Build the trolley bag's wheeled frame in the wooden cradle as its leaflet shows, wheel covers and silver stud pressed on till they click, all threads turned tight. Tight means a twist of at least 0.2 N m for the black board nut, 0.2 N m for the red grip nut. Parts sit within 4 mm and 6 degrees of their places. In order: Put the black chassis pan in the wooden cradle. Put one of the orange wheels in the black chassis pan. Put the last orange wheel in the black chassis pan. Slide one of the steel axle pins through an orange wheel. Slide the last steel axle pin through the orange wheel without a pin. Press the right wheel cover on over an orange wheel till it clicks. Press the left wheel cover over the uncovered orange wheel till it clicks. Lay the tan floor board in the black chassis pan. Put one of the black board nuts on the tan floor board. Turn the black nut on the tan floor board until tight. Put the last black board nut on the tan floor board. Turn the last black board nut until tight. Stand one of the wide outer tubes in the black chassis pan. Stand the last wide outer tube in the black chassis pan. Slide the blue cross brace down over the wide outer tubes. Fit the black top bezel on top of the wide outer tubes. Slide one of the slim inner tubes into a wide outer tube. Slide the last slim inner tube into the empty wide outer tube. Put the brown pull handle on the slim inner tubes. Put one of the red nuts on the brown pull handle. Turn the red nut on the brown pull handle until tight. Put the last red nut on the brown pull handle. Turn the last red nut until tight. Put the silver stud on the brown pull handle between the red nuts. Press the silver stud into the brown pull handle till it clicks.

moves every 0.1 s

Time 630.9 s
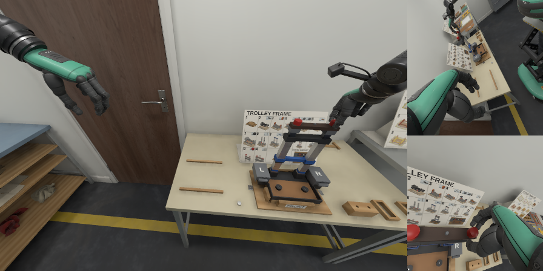C539 R613565349500600498548501588031t515524625i524570626m507569625r490539565l478540559e624525245 L424542330501600501400501491038t515480625i524427625m507426626r490460566l479461560e381544268 E505535

R501499501501443501500r500501501e505508486
R501499500501444501500
R501498500501445501500
R501499500501445501500
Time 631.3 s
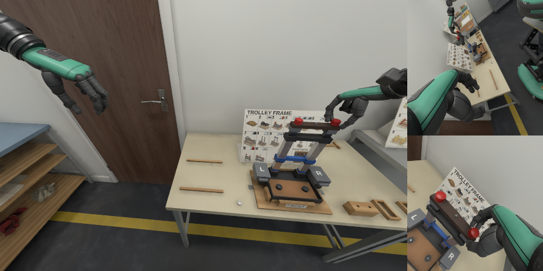C539 R614565348501600498473502596031t515524625i524569626m507569625r490540566l479540559e625527243 L424541329501600501400501491038t515480625i524427625m507426626r490460566l479461560e381543268 E505535

R501499501501444501500t500506500i500494500m500496501
R500499501500442501500
R499499501500466501500t500505500m500495500
R498500501500509501500t500503499i499497499m499499499e503497491
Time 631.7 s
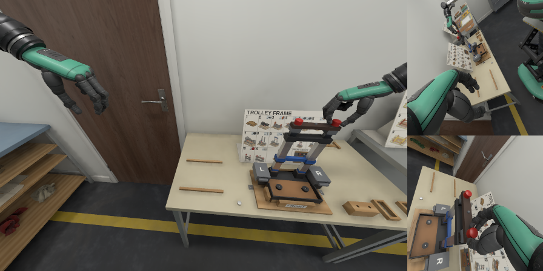C539 R614565349500600499418500557021t515529625i524564626m507565626r490540566l479540559e620527257 L424541329501600501400501491038t515480625i524427625m507426626r490460566l479461560e381543268 E505535

R500500499500543500500t501508497i499495498m499496498r500500498l500500498
R500499496500555500500t501510497i499494498r500500497
R499499497501556500500t503512497i499493498m500495498l501500497
R498498500501555500500t503515496i499491498m500494498r500500497
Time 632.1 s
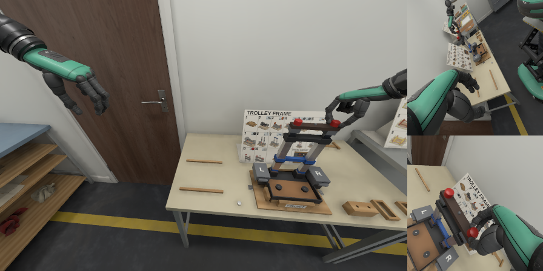C539 R614565348500600498469502595017t514531624i524563625m506563624r490540563l479540557e625527244 L424542330501600501400501491038t515480625i524427625m507426626r490460566l479461560e381544268 E505535

R498499502501555500500t503514496r500500497l501500498
R498499502500556500500t503513496r500500497l500500498e497489504
R499499501500557499500t503509498i498494498m500497499r500500497l500500498
R499499500500558499500t503507498m500498499l500500498
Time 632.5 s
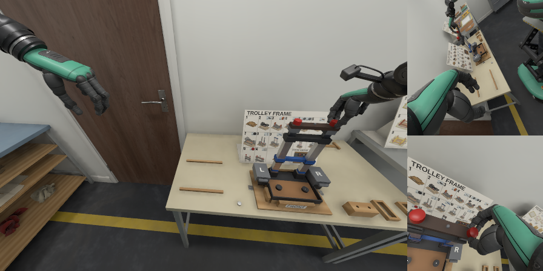C539 R614565348499600499544501590017t514531624i524563626m506563624r491540560l479540554e625524243 L425542330501600501400501491038t515480625i524427625m507426626r490460566l479461560e381544268 E505535

R499499501500560499500t502505499i499496499m500499500e481479536
R499499501499560499500t501502500i500498500r500500501l500500501
R500499501499553498500t500501500i501500500m500501500
R499499501499515499500t500500499i500501500e491493513
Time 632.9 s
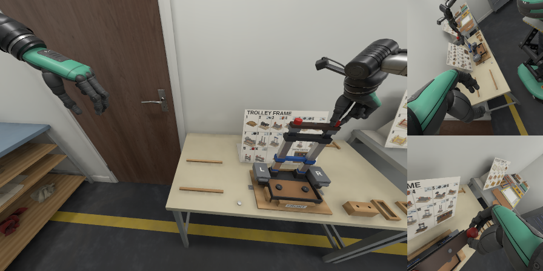C539 R613565348499600500595501532019t513530624i524564626m506564625r491540560l479540554e617517258 L424542330501600501400501491038t515480625i524427625m507426626r490460566l479461560e381543268 E505535

R500499500500472500500t500499500i500502500m500502500
R502499497500446500500t501498500i500503500m500502500
R502499496500440500500t501495500i500506500m500505500r500500501l500500501
R501499499500441500500i500504499r500500502l500500502e516518467
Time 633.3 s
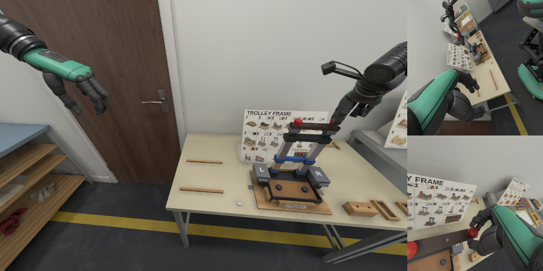C539 R613565349500600499564501577025t514528624i524568626m506567625r491540560l479540555e623522248 L424542330501600501400501491038t515480625i524427625m507426626r490460566l479461560e381544268 E505535

R500500501501442500500l500499503
R500499501501444500500r500500502
R501500500501446501500t501499500r500500502l500500502
R501499500501447501500m500500501l500500502
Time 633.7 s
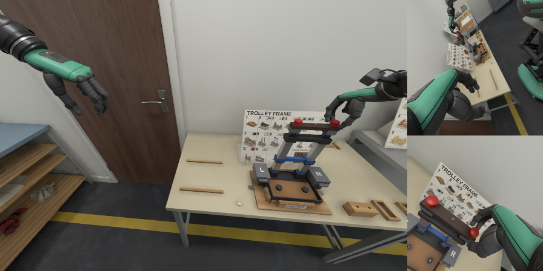C539 R614565348501600498492502600030t514525624i524570625m506569625r491540563l478539558e626527241 L425542330501600501400501491038t515480625i524427625m507426626r490460566l479461560e381544268 E505535

R501499500501446501500r499500502
R501500501500445501500t500504500i499497500m500496500r499500502e487494533
R500500502500442501500m500495500
R499498502501462501500i500497501m500495500
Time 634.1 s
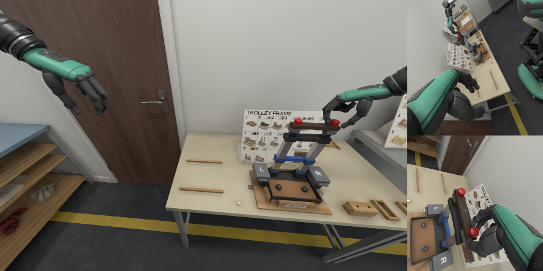C539 R614565349501600499426501567025t515527624i524568625m506566625r490540565l478539559e621525254 L424542330501600501400501491038t515480625i524427625m507426626r490460566l479461560e381544268 E505535

R498499500500504501500t500503501i500497501m500497500
R500500498499540500500i500496500
R500499496500554500500t501509498i499495498m500494498r500501499l501500499
R499499498501555500500t502520493i499490497m500488496r500500497l501500497
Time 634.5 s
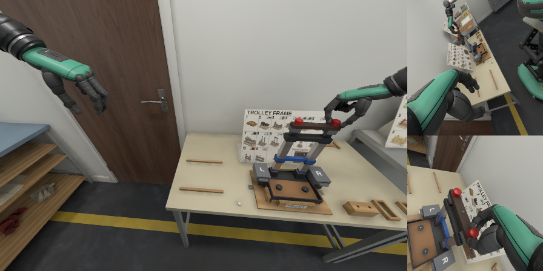C539 R614565348500600498450502586019t515530625i524564625m506563625r490540565l478539559e624527247 L424541330501600501400501491038t515480625i524427625m507426626r490460566l479461560e381544268 E505535

R499499500501554500500e506497478
R498499502501553500500t502513496i499493498m500492497r500500497l501500497
R498499501500555500500t502510497i499495499m499494498r500500497
R498499501500556499500t501506498i499497499m499496498l501501498
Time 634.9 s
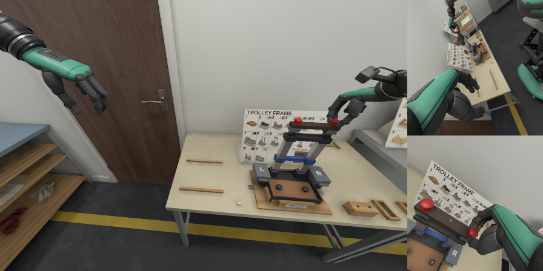C539 R614565348499600499522501598017t515531624i524563625m506562625r490540561l479539556e625525241 L424542330501600501400501491038t515480625i524427625m507426626r490460566l479461560e381543268 E505535

R499499500500558499500t501505499i499498500m500497499r500501497l500500498
R500499501500560499500t501504499m500498499r500500498l500500498e482477535
R500499501499561499500t501502500i500499500m500499500r500500499l500499500
R499499501499559499500t500501500i501500500m499500500r500500502l500500501
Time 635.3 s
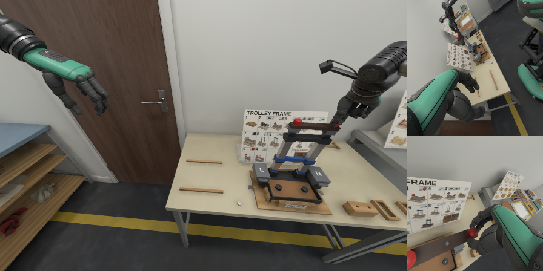C539 R614565349499600500586501552018t514530624i523564625m506562625r490540559l479539554e619518253 L425542330501600501400501491038t515480625i524427625m507426626r490460566l479461560e381544268 E505535

R498499501499542499500t501500500i500501500m500501500r500500502e476487534
R499499500499520499500t501499500i500502500m500502500
Rt501498500i500503500m500502500
Rt500496500i500505500m500504500l501500501
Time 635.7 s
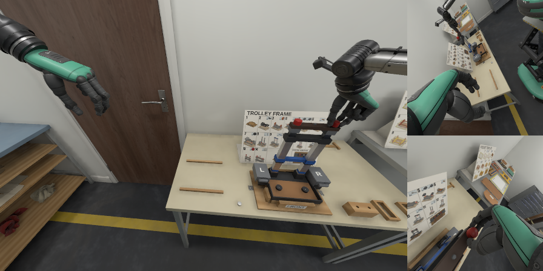C539 R613565349500600499599501517022t515528624i524566626m506565626r490540561l478539555e614515262 L425542330501600501400501491038t515480625i524427625m507426626r490460566l479461560e381544268 E505535

Rt500496500i500504500m500505500r500500502l501500502
Rr500501503l500500503
Rr500501503
R499500501500498500500r500500502l500500502
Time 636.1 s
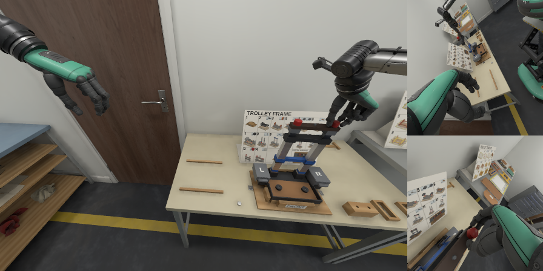C539 R613565349500600499599500517030t514525624i524570626m506569626r490541564l478539558e613515262 L425542330501600501400501491038t515480625i524427625m507426626r490460566l479461560e381544268 E505535

R500500500500479500500r500500502
R500500500501457500500l501500501
R501499499501444500500
R501498499501440500500r500500501l500500501e523518458
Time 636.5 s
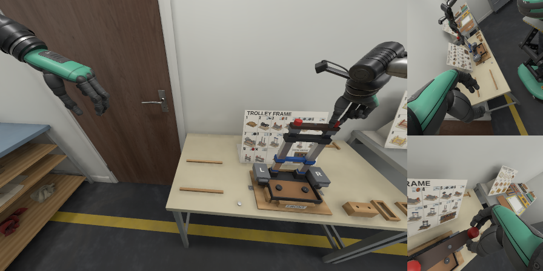C539 R613566349500600499580501560030t514524624i524570626m506569626r490540565l479539559e620519252 L424542330501600501400501491038t515480625i524427625m507426626r490460566l479461560e381544268 E505535

R501499499501441500500
R500499500501442501500
R501499500501444501500
R502499500501446500500
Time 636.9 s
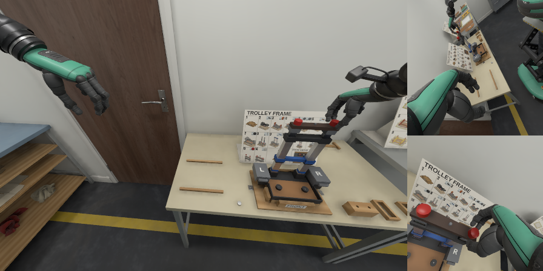C539 R613565349500600498513502599030t514524624i524570626m506569626r490540566l479539560e625526242 L424542330501600501400501491038t515480625i524427625m507426626r490460566l479461560e381544268 E505535

R502499500501447500500
R501499500501446501500
R501499501500445501500t501505500i500495500m500495500e488495531
R500499501500443501500i500494500
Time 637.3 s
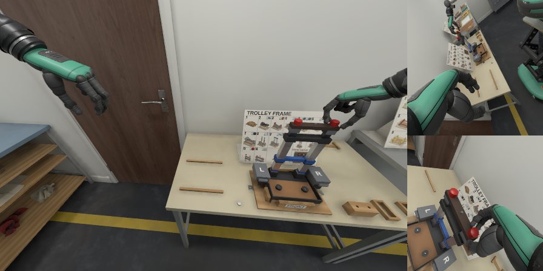C539 R614565349501600499442501582028t515525624i524569626m506568626r490540566l479539560e623526248 L424542330501600501400501491038t515480625i524427625m507426626r490460566l479461560e381544268 E505535

R499498501501458501500t500505500i500494500m500495500
R499500500500499501500t500505499i499497499m500497499l500500499
R500500499500537500500t501513496i499494498m500494497r500500497l501500497
R500499497500554500500t501513496m500494497
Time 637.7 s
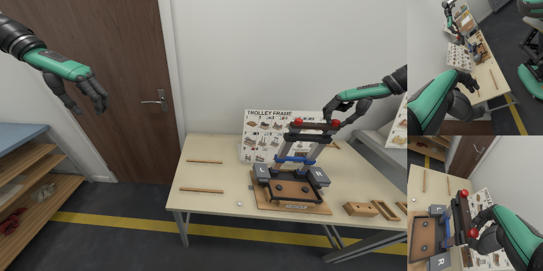C539 R614565349500600499433501574018t515531624i523563625m506564625r490540565l479539559e622526251 L424542330501600501400501491038t515480625i524427625m507426626r490460566l479461560e381544267 E505535

R499499498501556500500t502512497i499495499m500493498r500500497l501501497e512500464
R499499500501554500500t502512497i499494499m500492498r500500497l501500497
R498499501501553500500t502511497l500500498
R499499501500554500500t501509498i499496499m500494498r500500497l500500498
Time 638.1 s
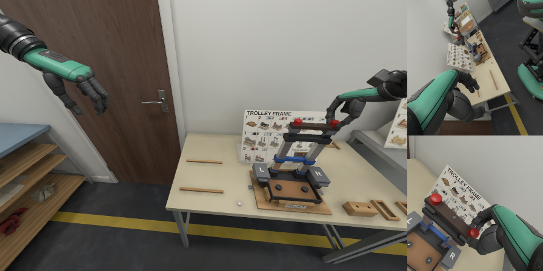C539 R614565349500600499501501600017t515531624i524562625m506563625r490540561l479540555e626526241 L425542330501600501400501491038t515480625i524427625m507426626r490460566l479461560e381544268 E505535

R499499501500556500500t501506498i500498499m500496498r500500497l500500498
R500499501500558499500t501504499i500500499m500498499l500501498
R499499500500559499500t501503499r500501499
R499499501499560499500t500502500i499500500m500499500l500500501
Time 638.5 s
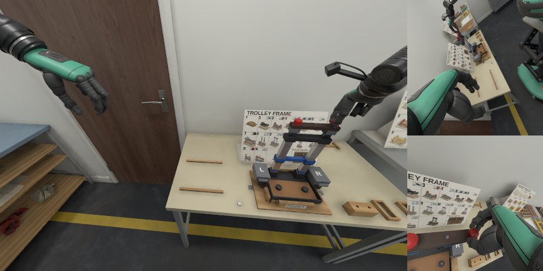C539 R613565349499600500572501569018t515530624i524563625m507564625r491540558l479540553e622521249 L424542330501600501400501491038t515480625i524427625m507426626r490460566l479461560e381544268 E505535

R499499501499559499500t500501500m500499500r500500501e472481544
R499500500499528499500t500499500i500500501m500501500
R500500499499483499500i500502501m500501500
R501500498499451500500t501498500i500503500m500502500
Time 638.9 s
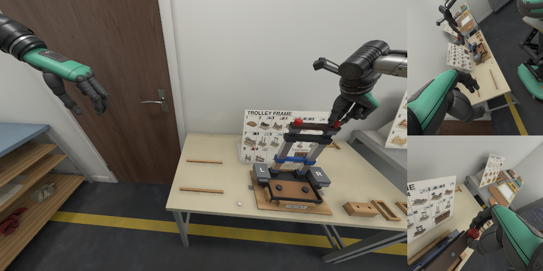C539 R613565349500600500592500539021t515529624i523563626m507566626r491540559l479540554e618518256 L425542330501600501400501491038t515480625i524427625m507426626r490460566l479461560e382544267 E505535

R502499497500441500500t500496500i500504500m500504500e523518459
R501500498500440500500t500496500i500505500r500500502l500500502
R500500500500441500500t500497500r500499503l500499504
R500500501500443500500
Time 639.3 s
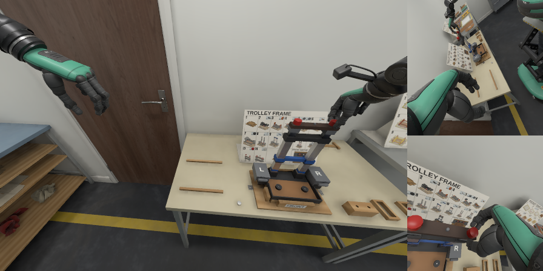C539 R613565349501600499535501594029t515525624i523569626m507569626r491540561l478539556e625525243 L424542330501600501400501491038t515480625i524427625m507426626r490460566l479461560e381544268 E505535

R501499501501446501500r499500502
R501499500501447501500r500500502l500500502
R501499500501446501500r500500502e495499517
R501500500500445501500t500504500i501496500m500496500r500501503
